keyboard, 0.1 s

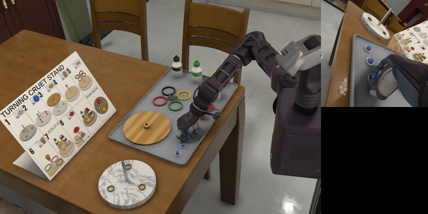R 9 1106 1104, 0 100 0, -92 0 -39, 6, tips 14 26 89, 15 52 92, 6 37 58, -8 33 53, -18 33 47. Base. Camera 1901, -6 65 76, 100 9 0

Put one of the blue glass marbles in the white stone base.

> x3
